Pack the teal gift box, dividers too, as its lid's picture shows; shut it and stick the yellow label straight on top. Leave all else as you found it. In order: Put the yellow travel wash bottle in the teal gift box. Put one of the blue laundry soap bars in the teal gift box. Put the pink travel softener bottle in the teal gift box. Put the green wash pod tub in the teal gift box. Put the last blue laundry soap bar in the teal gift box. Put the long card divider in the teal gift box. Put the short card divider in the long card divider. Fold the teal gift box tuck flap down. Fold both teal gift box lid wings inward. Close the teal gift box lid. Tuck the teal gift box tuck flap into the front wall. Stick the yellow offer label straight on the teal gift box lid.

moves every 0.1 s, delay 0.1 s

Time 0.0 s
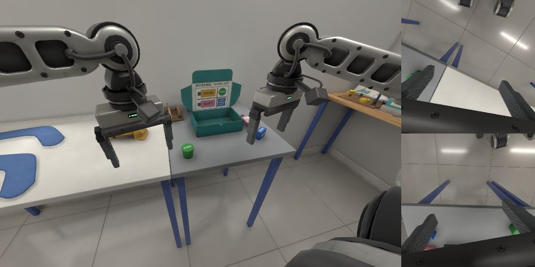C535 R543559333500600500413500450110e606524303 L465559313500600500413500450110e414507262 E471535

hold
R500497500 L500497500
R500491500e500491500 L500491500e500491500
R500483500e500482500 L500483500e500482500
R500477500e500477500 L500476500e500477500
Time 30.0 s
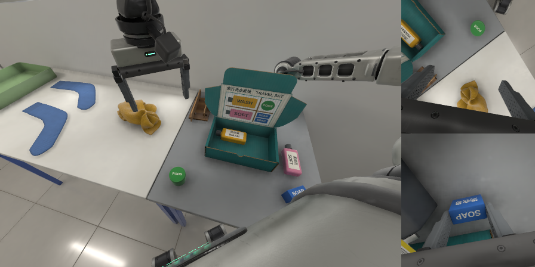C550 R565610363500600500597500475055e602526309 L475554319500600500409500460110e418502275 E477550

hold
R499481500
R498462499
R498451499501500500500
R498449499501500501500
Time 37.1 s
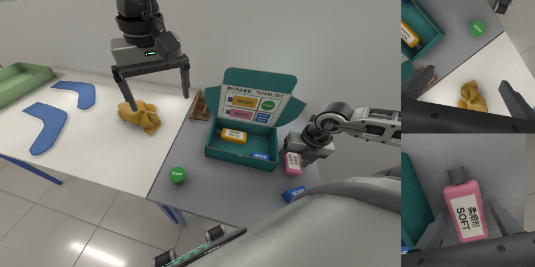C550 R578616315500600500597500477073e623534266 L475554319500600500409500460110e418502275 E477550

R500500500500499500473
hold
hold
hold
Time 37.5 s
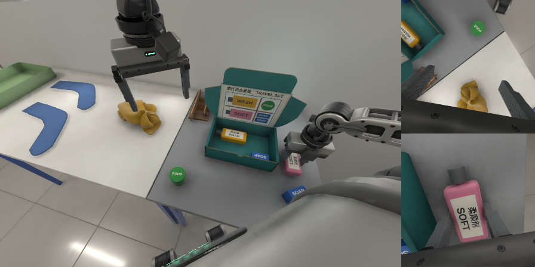C550 R578616315500600500598500478049e623534266 L475554319500600500409500460110e418502275 E477550

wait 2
R500485499500499500500
R500470497500497502500
R498461490499491505500
R494459485498484508500e500506471
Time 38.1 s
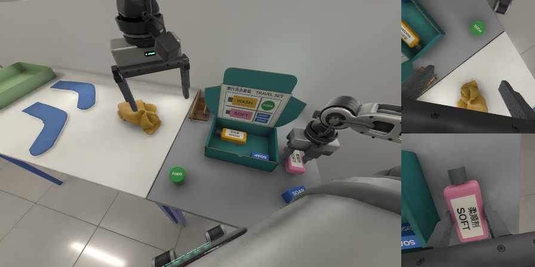C550 R578609315499600500598501480049e624534262 L475554319500600500409500460110e418502275 E477550

R487467486498478510500e499508481
R479477490499474511500
R472486496500472509500
R468491501501472507500
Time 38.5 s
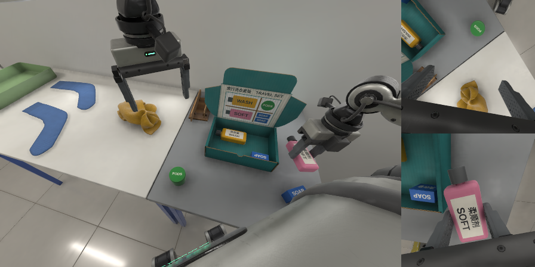C550 R573595309486599495598515510049e624536254 L475554319500600500409500460110e418502275 E477550

R464494507502471506500
R461495511503471505500
R460497514504471502500
R459498517505472501500
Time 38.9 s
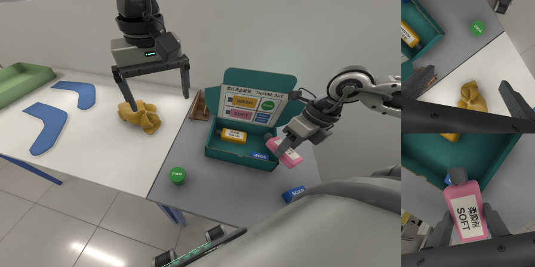C550 R557592311480598490583522552049e623533270 L475554319500600500409500460110e418502275 E477550

R458498520504472499500
R458498521504471497500
R459500522504472496500
R464503521503475495500e458485551
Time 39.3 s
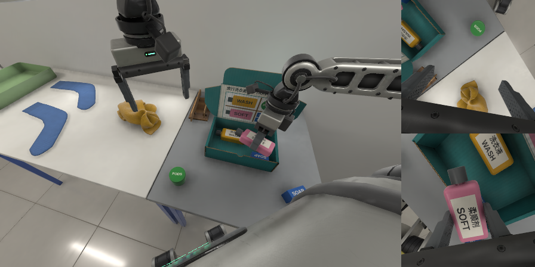C550 R539591319487598488553517583049e612527297 L475554319500600500409500460110e418502275 E477550

R474510516502481496500
R484514510502487497500
R493511504501493499500
hold
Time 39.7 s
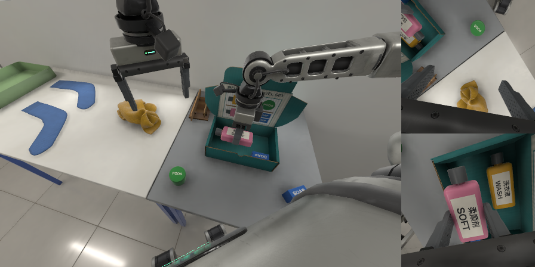C550 R527595326497599489527511596049e596523314 L475553319500600500408500460110e418502274 E477550

hold
hold
R500509500
R500518500501500499500
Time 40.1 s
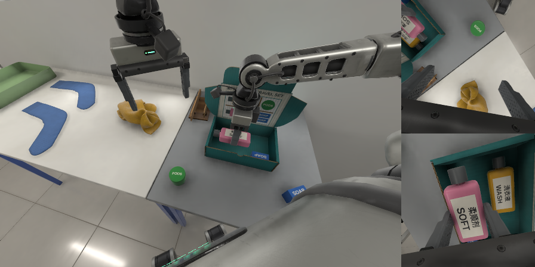C550 R526596326497599490525511596049e595524315 L475553319500600500408500460110e418502275 E477550

R501524500
R500526500500500500500
R500525500
R500521500
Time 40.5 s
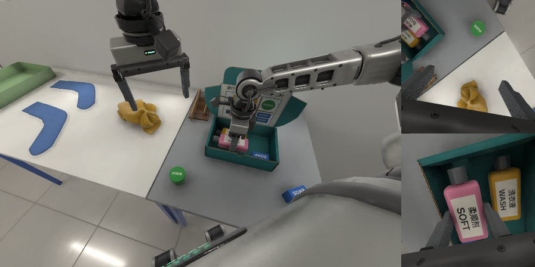C550 R526607326498599490525510596049e593528317 L475553319500600500409500460110e418502275 E477550

R500516500
R500512499500500500510
R500507500500500500505
hold
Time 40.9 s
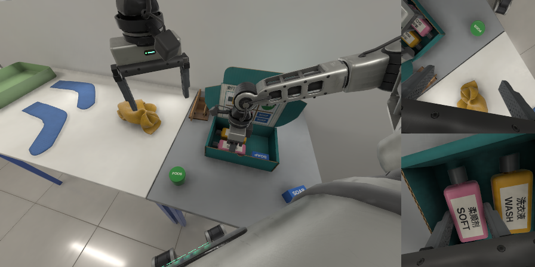C550 R526613326498599490525510596059e592529318 L475553319500600500409500460110e418502275 E477550

hold
hold
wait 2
R500487501 L489504492500495499500
R500475502 L476508484500490498500
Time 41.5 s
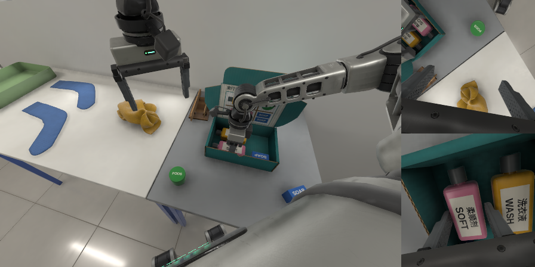C550 R526613326498599490525510596054e592530318 L475554319500600500409500459110e418502274 E477550

R496467502501498500500e502485498 L465510478500486497500
R491467499501495499500 L460512474500483496500
R479472493501490497500 L457514472500481496500
R466479486502485496508 L456515471499481496500
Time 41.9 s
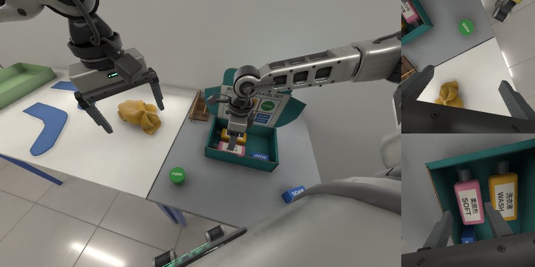C550 R524601326499600491520509598054e592525317 L459559308505600501421505439110e402504265 E477550

R458487481503481495500 L456514471499480496500
R457495477503480495507 L456514471499480496500e465511453
R458499474503480495500e441493520 L457514471499480496500e469511449
R458500473503480496506e437492514 L457513471499480496500
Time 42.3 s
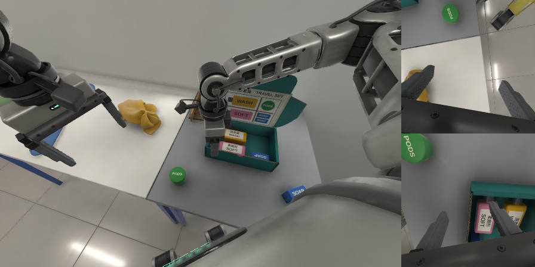C550 R504595315509600498488504599069e567520328 L438566294511599503446509416110e381510240 E477550

R458499472503480496500e438495509 L456513471499480496500
R459499472503481496500 L457514472499480496500
R461501474503483496500 L459514473499481496500
R465503478503485496500 L462513474499483496500
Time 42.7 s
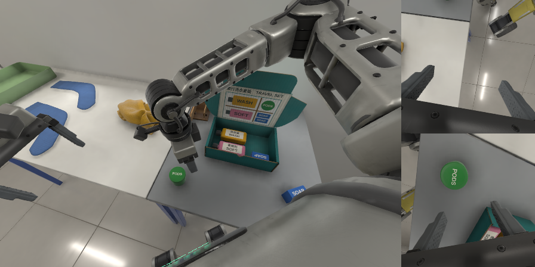C550 R488595304515599505463501593075e546519330 L422571283516598507471511405110e375516221 E477550

R474509484502488497500 L468510478498487497500
R484514490501492498500 L475508484499490498500
R493511496500496499500 L487504492499494499500
L496501497
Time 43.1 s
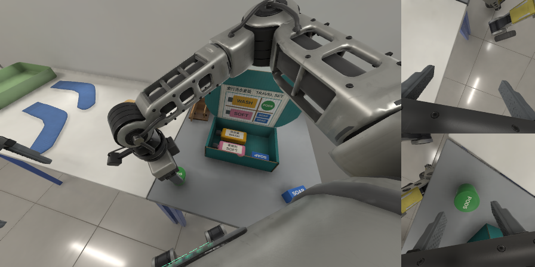C550 R478600298518598511449500586075e527522327 L409576274520598509490511401110e374523201 E477550

hold
R500500500
R500502500
R502511501
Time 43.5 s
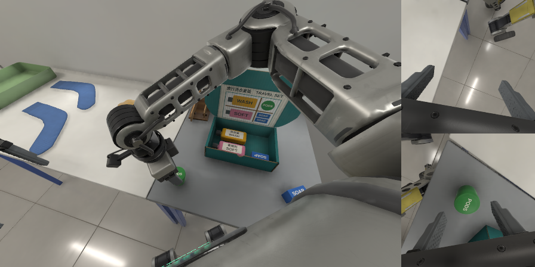C550 R478600298518598510449500586075e527522327 L409575273519598508490510401110e374523201 E477550

R504521501
R504524502
R503520502
R502511501
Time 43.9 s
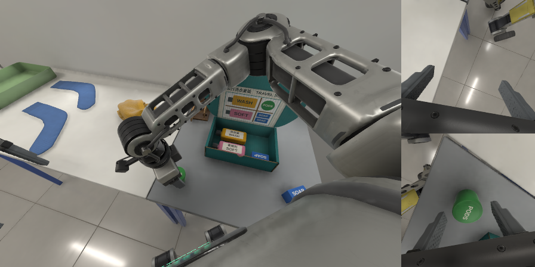C550 R480609299518598510449500586075e527527327 L409575273519598508490510401110e374523201 E477550

R501504500
hold
R500500500500500500474
hold
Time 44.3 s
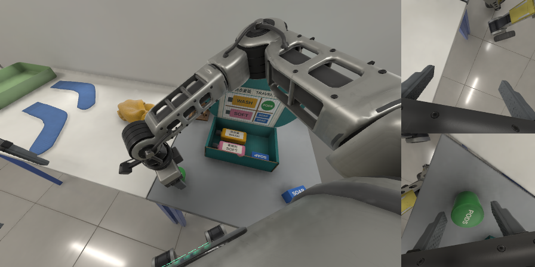C550 R480610299518598510449500586072e527528327 L409575273519598508490510401110e374523201 E477550

hold
hold
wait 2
R503484501500499500500
R508469504500497500500
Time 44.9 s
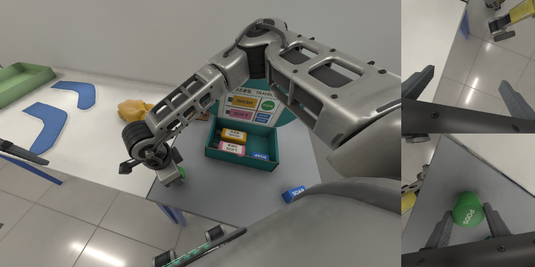C550 R480609299518598510449501586051e527528327 L409575273519598508490510401110e374523201 E477550

R520464510500494499500
R532466516500492498500
R540471520499489498500e548477503
R544477522499487498500e555481500
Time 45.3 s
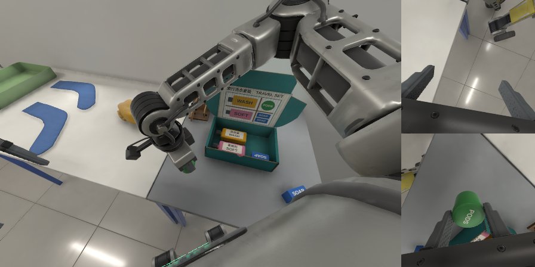C550 R490594304518598512440501580051e538519329 L409575273519598508490510401110e374523201 E477550

R547483524499486498500e558486495
R548486525499486498500
R549489525499485498500 L500500500
R549492526499485498500
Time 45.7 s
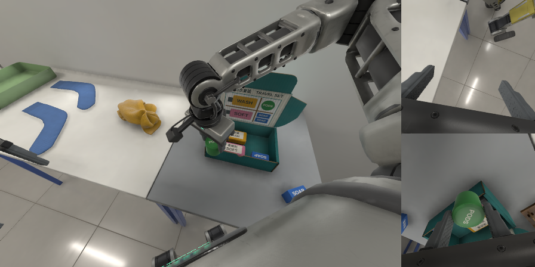C550 R510587315517597514425504566051e563512328 L409575273519598508490510401110e374523201 E477550

R549494526499485499500
R549496526499484499500
R549497525499485499500
R548499525500486500500
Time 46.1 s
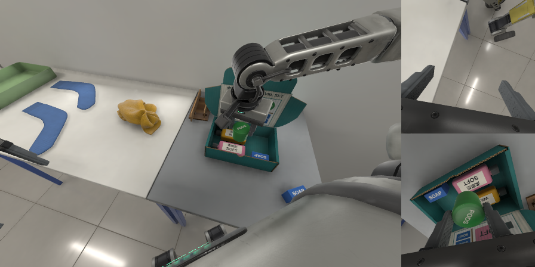C550 R532585327515598517412505546051e591516317 L409575273519598508490510401110e374523201 E477550

R546503524500486500500
R543507522500488500500
R532512517500491499500
R520516510500494499500
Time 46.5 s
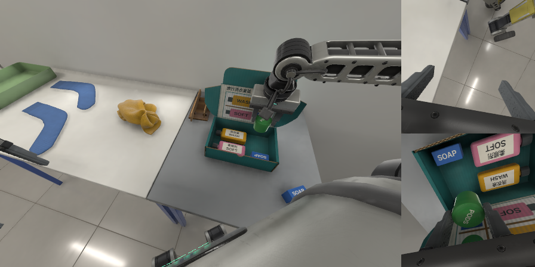C550 R552587338511598519404505528051e611525298 L409575273519598508490510401110e374523201 E477550

R509511505500496500500
R503504502500499500500
hold
hold
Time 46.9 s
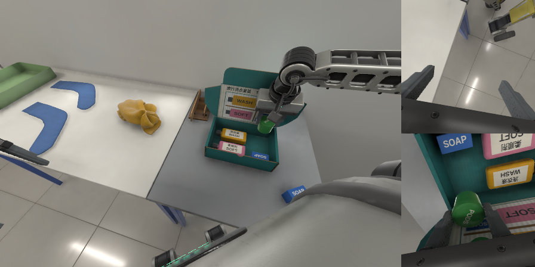C550 R554590339510598519403505525051e612527296 L409575273519598508490510401110e374523201 E477550

R499509499501500500500
R498518498502499499500
R499524499
R499526500
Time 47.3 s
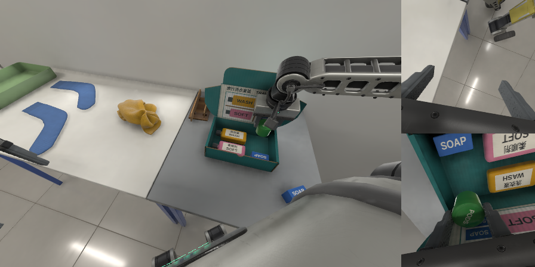C550 R554596339511597520403506524051e612527297 L409575273519598508490510401110e374523201 E477550

R500525500
R500522500
R500517500
R500513500500500501506
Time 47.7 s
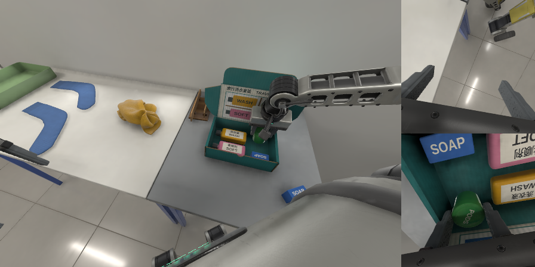C550 R554607339511597521403506524051e610528300 L409575273519598508490510401110e374523201 E477550

R499507500
hold
hold
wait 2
R498486497
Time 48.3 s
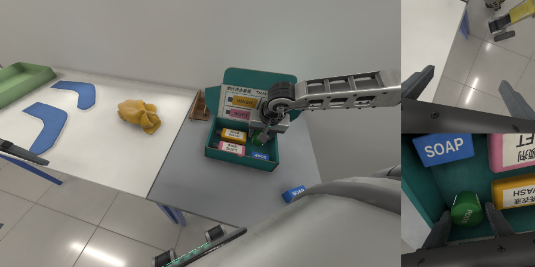C550 R554609339510597520403505524057e609528301 L409575273519598508490510401110e374523201 E477550

R497472494
R496462492
R496461492
R497475495
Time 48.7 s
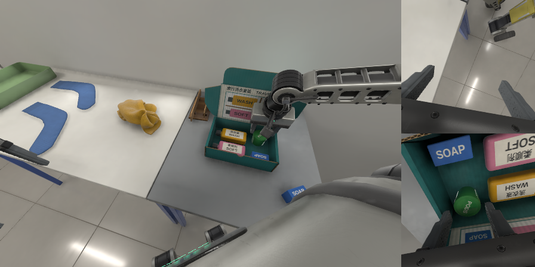C550 R553598336510597521403505524057e612528298 L409575273519598508490510401110e374523201 E477550

R499492498
hold
hold
B500500496
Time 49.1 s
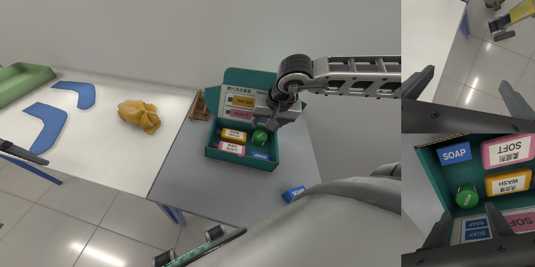C550 R552592335510597520403505524057e612527297 L409575273519598508490510401110e374523201 E477550

B500500486
B500500472
L501500501 B500500458
R501500500500501500500 B500500446
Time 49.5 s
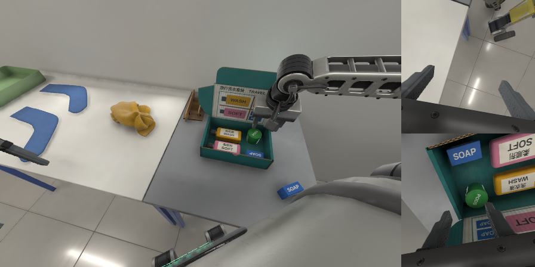C550 R552592335510597520403505524057e612527297 L409575274519598508490510401110e374523201 E477550

B500500436
R501500500 B500500430
B500500428
B500500429
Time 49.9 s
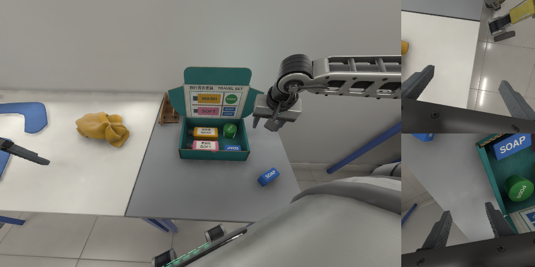C550 R552592335510597520403505525057e610527299 L409575274519598508490510401110e375523198 E477550

B500500433
B500500440
B500500451
B500500463
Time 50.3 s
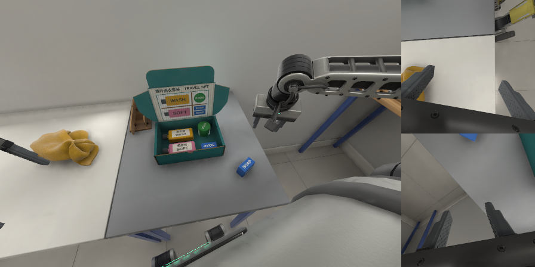C550 R552592335510597520403505525057e611527298 L409575274519598508490510401110e374523199 E477550

R499500500 B500500477
hold
R499500500 L499500499
R499500500
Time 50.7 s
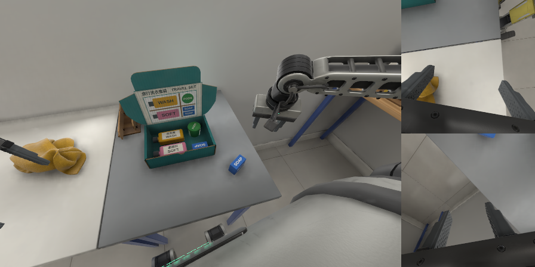C550 R552592335510597520403505525057e612527296 L409575274519598508490510401110e374523201 E477550

hold
hold
R492502492495491499500
R483504484490482498504
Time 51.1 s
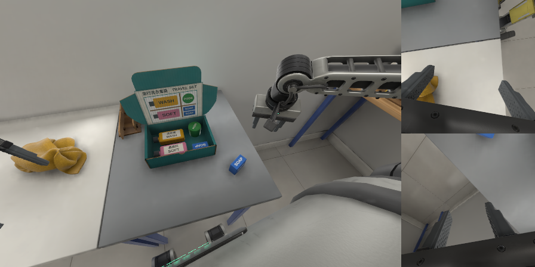C550 R552592335510598520403506524057e612527297 L409575273519598508490510401110e374523201 E477550

R479505483487478498500
R479505485486477499508
R479505486487475500500
R479505486489474501507
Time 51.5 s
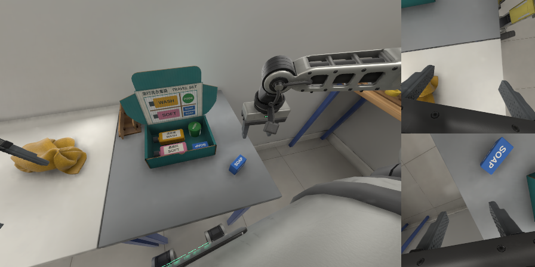C550 R542595327509600502402509483069e605525306 L409575273519598508490510401110e374523201 E477550

R479504484492474503500
R481503481495474504504
R483502476499474505500e496497504
R485503473501475505500
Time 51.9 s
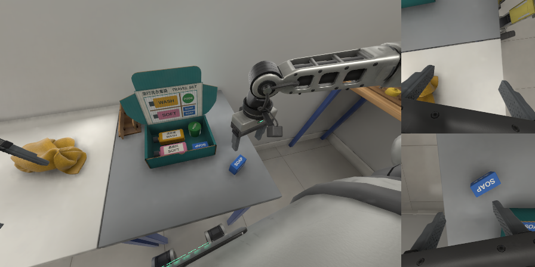C550 R533596318504600497416502446080e600524310 L409575273519598508490510401110e374523201 E477550

R488506476502480504500
R492511481502486503500
R496508489501492502500
hold
